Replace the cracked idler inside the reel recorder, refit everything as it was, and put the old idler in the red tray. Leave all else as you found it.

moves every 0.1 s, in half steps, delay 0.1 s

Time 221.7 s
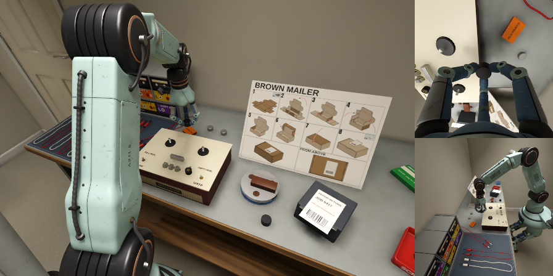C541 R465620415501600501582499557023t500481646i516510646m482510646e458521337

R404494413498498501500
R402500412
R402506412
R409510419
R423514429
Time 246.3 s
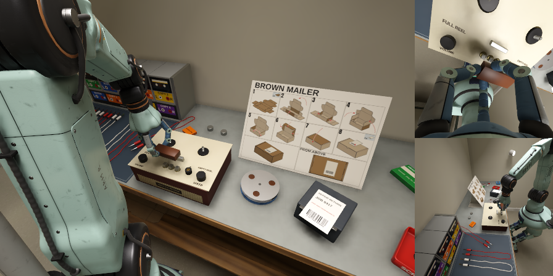C541 R451614375511599496589488456024t500486644i521511646m480511646e454508304

Rt501505497
Rt501505498
Rt501505498
Rt501505498
R499510498500496497500t501505498
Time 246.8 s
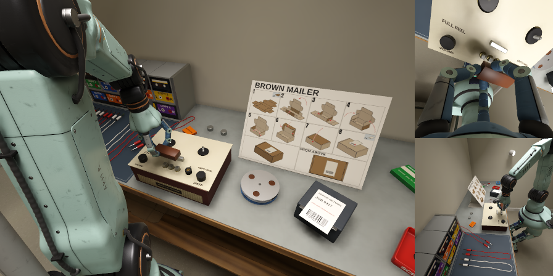C541 R451614375511599496589488456024t500486644i521511646m480511646e454508304

R496520498501492494500t501505498
R497524500499492496500t501505498
R497526500499494496500t501505498
R500528500t501505498m531494484
R500528500t501505498
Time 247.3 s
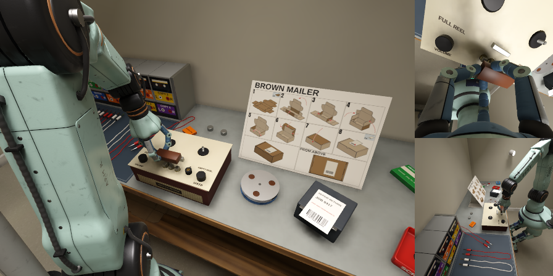C541 R451620375515599497591485461024t500486645i521511646m480510646e454509308

R500530500t501505498
R500528500t501505498
R500520500t501505498
R500512500t501505498
R500510500t501505498
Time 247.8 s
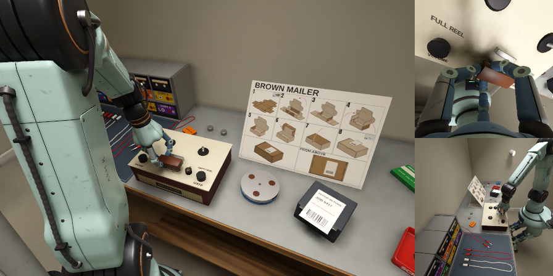C541 R451627375515599497591485461024t500486645i521511646m479510646e453510312

R500508500t501505498
R500508500t501505497
R500506500t501505497
R502506499t501505498
Rt501505498
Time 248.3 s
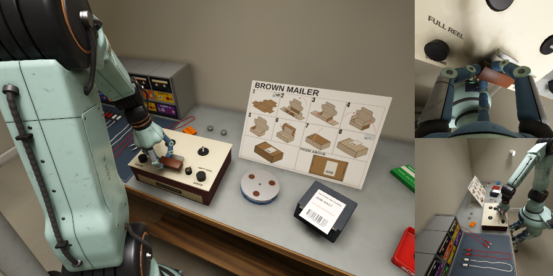C541 R451629375515599497591485461024t500486644i521511646m479510646e453510313

Rt501505498i467494482
Rt501505498
Rt501505498
R500504500497500502500t501505498
R500508500494500505500t501505498
R500510500t501505498
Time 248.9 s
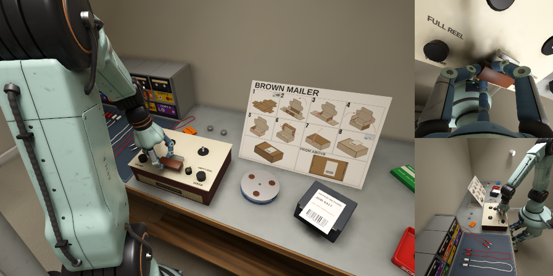C541 R451629375513599495591486461024t500486645i521511646m480510646e453511315

R502510499t501505498
Rt501504498
R500502497499500498500t501504498
Rt501504498
Rt501505498
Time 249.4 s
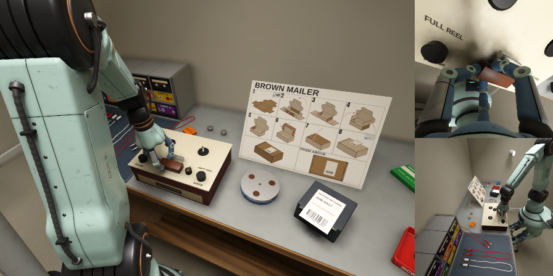C541 R451630375514599494591485461024t500486645i521511646m480510646e453511316

Rt501503498i475491487m522492488
Rt500501499i491498497m509498497
R499500498t500499500i501501500m499501500
R499498498t500497500i502502500m498503500
R500496500t500495500i503503500m496503500
R500484500t500487501i505505500m493505500
R500472500t500489502i506506501m496504501
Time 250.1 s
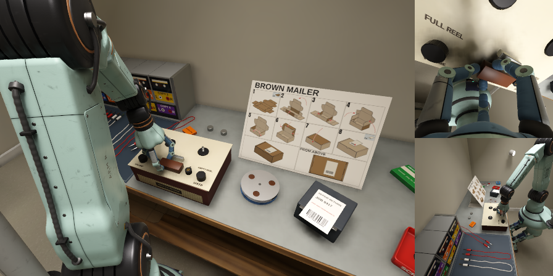C541 R451630375514599494591485461033t500481645i525513646m476512646e453511315

R500470500i502502501m499502501
R500476500t500497501i498499500
R500486500
Rt500499500
hold
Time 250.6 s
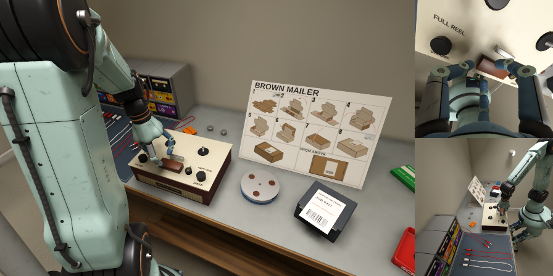C541 R451624375514599494591485461044t500471646i526515646m474515647e453510311

hold
R506500498502500503500t500505500i496498500m505497500
R513500494503500507500
R519502492503500510500i496498500m505497500
R524504491504500512500t500505500i496498500m505497500
R524504491506500511500i496498500m505497500
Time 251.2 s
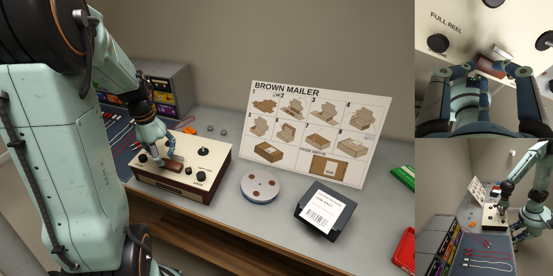C541 R454624374508600496592491461034t500475646i522513646m479512647e454509308

R521502491505500509500t500505500i496497500m505497500
R517502492503500507500t500505500i496497500m505497500
R512502496504500505500t500505500i496497500m505497500
R506506498502500503500t500505500i496498500m505497499
R502514499t500505500i496498500m505497499
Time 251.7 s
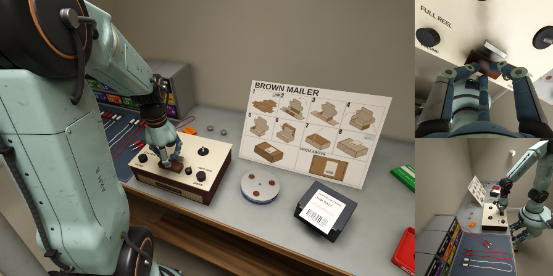C541 R458625372501600500592500461018t500483646i516509647m486508647e454508305

R500518497t500505500i496498500m505497500
R500520500t500505500i496498500m504498500
R499526498t500505500i496498500m504498500
R500532500t500505500i496498500m504498500
R502538499i496497500m504497500
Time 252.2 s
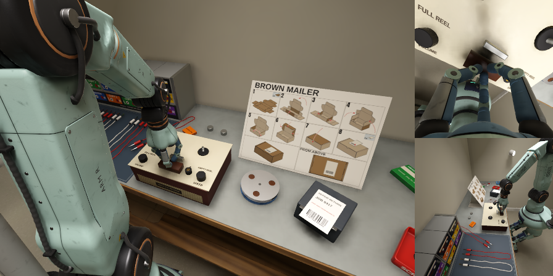C541 R458626372500600501592501461007t500490646i512508646m492505646e455508306

Rt500504501
R505530496i498497501m502497501
R507518497t500503501i498497501
R507502497t500504500i497497500
R506490498i495497500
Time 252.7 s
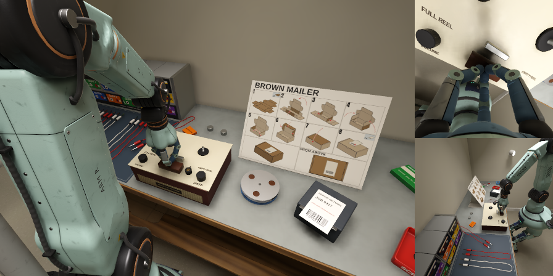C541 R458626372499600501592501461001t500491648i509505647m495503647e455508305

R502488499t500511494i488493493m513492492
R499492498t500528480i468481471m533480469
Rt500540464i457475445m544474443
Rt500542459i456475437m545473434
R503498500500498500500t500540461i457475440m544474436
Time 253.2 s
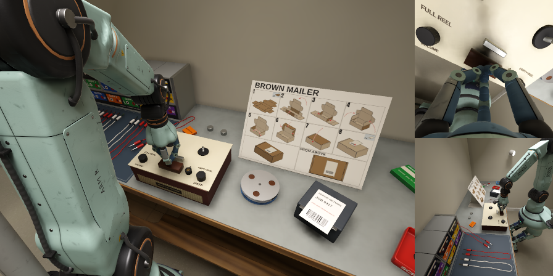C541 R458624372500600500592500461000t500495646i506503646m496504647e454508304

R514492499500486500500t500521484i469482470m531480467
R530488496500470500500t500480505i505503501m497500499
R555488492500444500500t500433504i551529505m452527506
R581490489500420500500t500430501i564538501m435539501
R597492487500402500500t500448495
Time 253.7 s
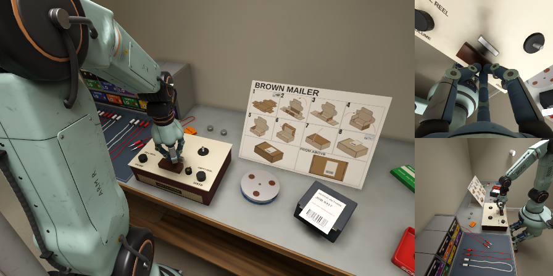C541 R467622371500600500600500492057t500454653i530516653m474515653e454508303

R601496486500396500500t500480494i526516493m470517492
R606500485500392500500
R608502485500390500500m497501498
R606506485499392498500
R606508485499394498500t500501500
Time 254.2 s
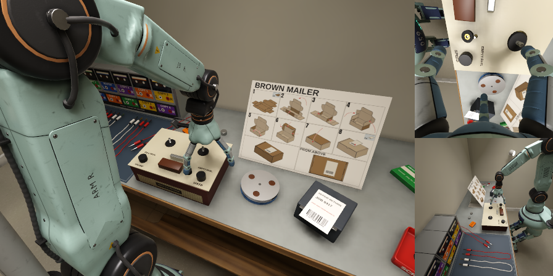C541 R495621367499600500563500578142t500420647i569540647m431540647e458509309

R606510485502392499500t500501500
R604514486502394499500i499500500
R601522486500398497500
R596530485499404498500
R571538489499428498500
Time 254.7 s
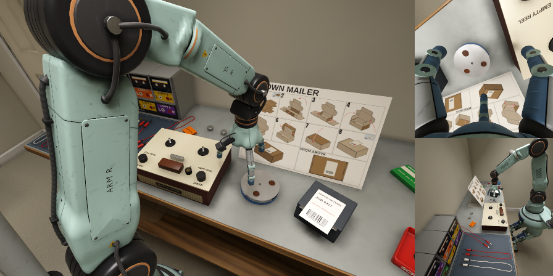C541 R523625364499600500470499596142t500421646i568540647m431540647e471515318

R545548495502452499500
R520560499502476499500
R504566499
R500554500
R500536500
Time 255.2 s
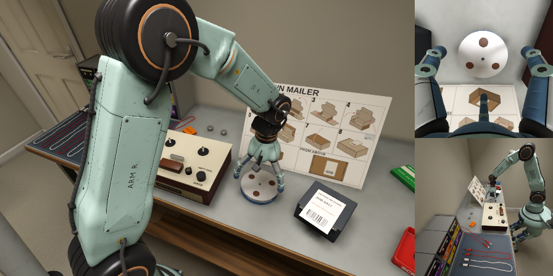C541 R532640363499600500443499582142t500421646i568539647m431540647e481520325

R499518498
hold
hold
hold
R502510499
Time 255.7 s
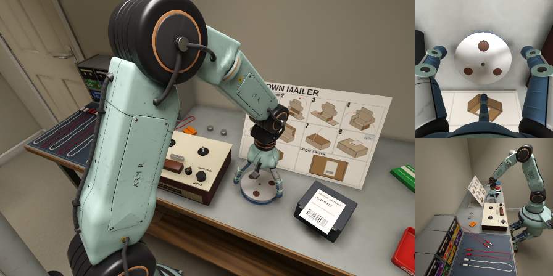C541 R532643363500600500443500582142t500421646i568539647m431540647e482521325

R502522499499502498500
R503530500
R500530500500500500500
R500526500
R500518500
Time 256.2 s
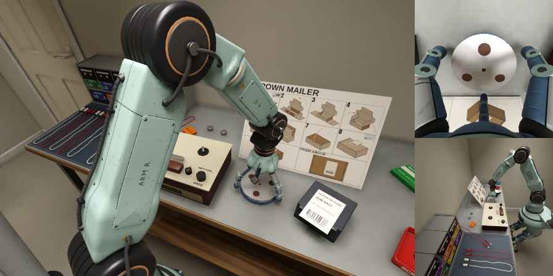C541 R532650362500600500444500583142t500421646i568540647m431540647e485524328

R500510500
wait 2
Rt500505500i496497500m504498500
hold
Rt500504500i496497500m504498500
Rt500503500i496498500m503498500
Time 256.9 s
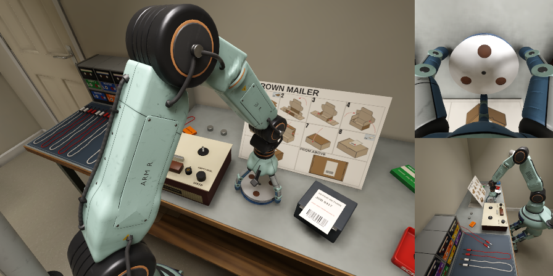C541 R532651362500600500444500583130t500427647i563536647m436537647e486525329

Ri496498500m503498500
Rt500502500i496498500m503498500
Rt500503500i496498500m503498500
Rt500503500i499500500m503498500
Rt500503500i501501500m499501500
Rt500501501i497498501m502499501
Rt500504501i490494501m508495501
Rt500509502i485491502m514492502
R500496500t500510501i486492501m514492501
R502474499t500511501m513493502
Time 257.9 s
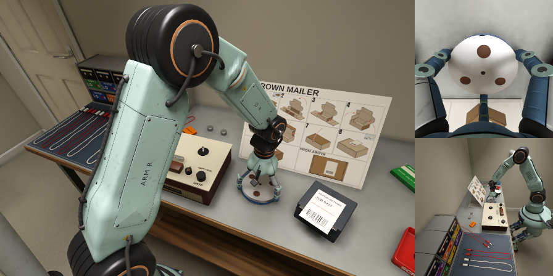C541 R532651362500600500444500583119t500431647i557533647m441534647e486524329

R500444500
R498412501i488493501m512492502
R495392504
R474394516
R447412530
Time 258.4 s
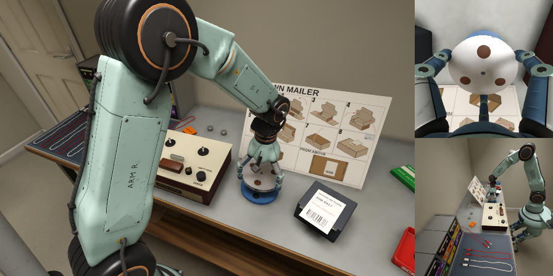C541 R531631363500600500444500583119t500431647i557533647m441534647e474516320

R423436544
R403454555
R391470559
R389482560
R388490562500498500500i489492501m512491502
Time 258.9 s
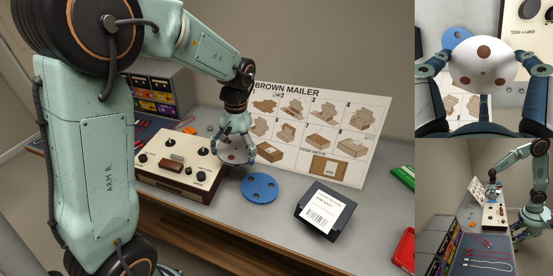C541 R506617376501600500444501583119t500431647i557533647m440534647e462512315

R388496562
R386504563
R386508563
R389512563
R391516562
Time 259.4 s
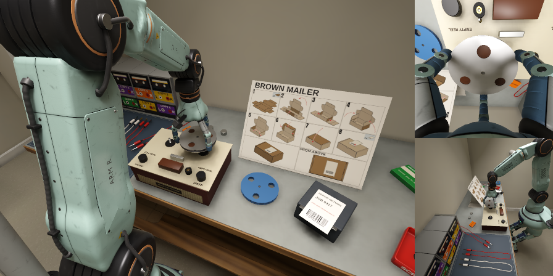C541 R476617392502600500443501582119t500431647i557532647m440534647e458513320

R400518554
R417520546
R447524530
R474524516501498502500
R491514505m512490502
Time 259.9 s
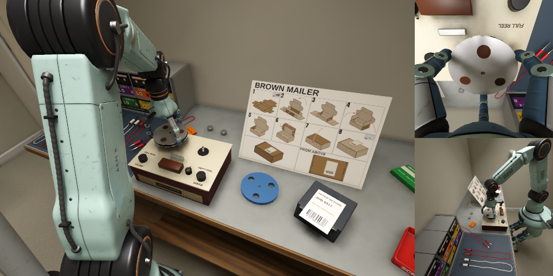C541 R454622403501600500443501582119t500431647i557532647m440534647e454516329

hold
hold
hold
R500504500498500501500
R497506500497498502500
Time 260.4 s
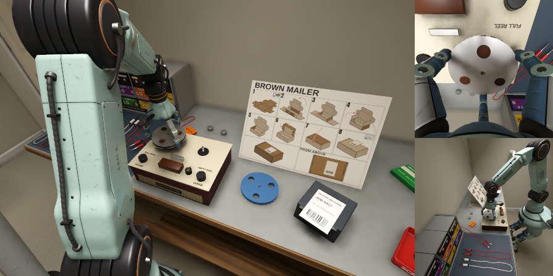C541 R454624403500600500442501582119t500431647i557532647m440533647e454517330

R498508501
R500510500
R500510500
R500508500
R500504500499500498500
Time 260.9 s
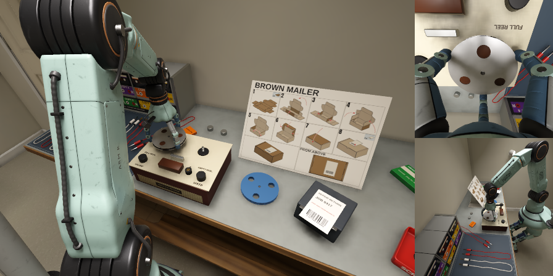C541 R453626404500600499442501581119t500431647i557532647m440533647e455518332

hold
hold
R500504500t499510502i490492501
R500510500
R500514500
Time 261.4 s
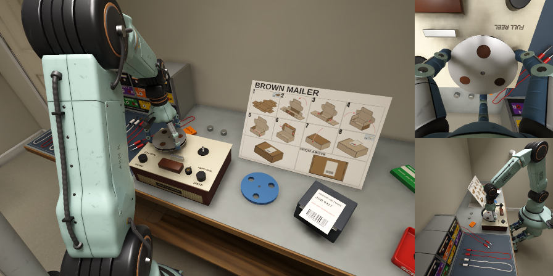C541 R453628404500600498442502581119t500430647i557532647m440533647e454518333

R499514498
R499512498t499511501
R500512500
hold
hold
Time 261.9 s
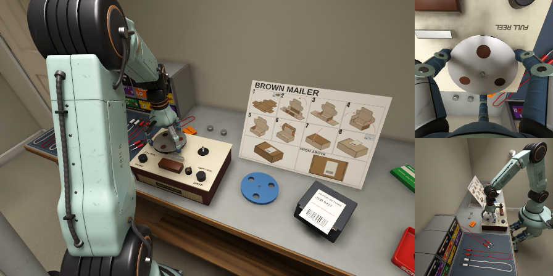C541 R453630404500600498442502581119t500431647i557531647m440533647e454519334

Rt499508501i493495501m509493501
Rt500503501i497498501m503498501
R500498500t500499500i501501500m499501500
R500494500t500497500i503502500m497502500
R500474500t500495500i504502500m496502500
R502452499t500491500i511507500m491506500
